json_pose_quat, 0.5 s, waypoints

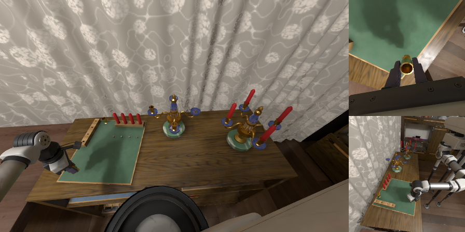R 593 352 863, 0 1 -100, -90 -43 -1, 26. Base. Camera 246 -23 1443, 66 -20 -73, -29 -96 0
{"arm": {"position": [0.593, 0.352, 0.863], "rotation": [0.005, -0.847, 0.532, 0.002], "gripper": 0.026}, "base": [0.000, 0.000, 0.000]}

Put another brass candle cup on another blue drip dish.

{"arm": {"position": [0.576, 0.174, 0.940], "rotation": [0.008, -0.852, 0.524, 0.002], "gripper": 0.000}}
